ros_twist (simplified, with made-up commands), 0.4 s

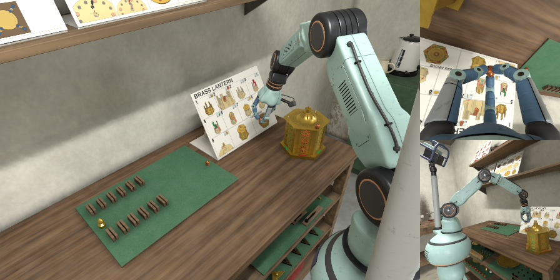R 553 -306 972, 25 8 -97, 19 97 13, 11, tips 0 -13 146, 12 7 146, -13 7 146. Base. Camera -62 533 1587, 61 -55 -57, -69 -72 -5

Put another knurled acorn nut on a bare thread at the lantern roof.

twist: {linear: {x: -0.101, y: -0.198, z: 0.064}, angular: {x: 0.01, y: -0.01, z: 0.33}}
gripper: {position: 0.000}
thumb: {thumb_x: 0.000, thumb_y: 0.000, thumb_z: 0.000}
index: {index_x: 0.000, index_y: 0.000, index_z: 0.000}
middle: {middle_x: 0.000, middle_y: 0.000, middle_z: 0.000}
cmd_vel: {linear: {x: 0.000, y: 0.000}, angular: {z: 0.000}}
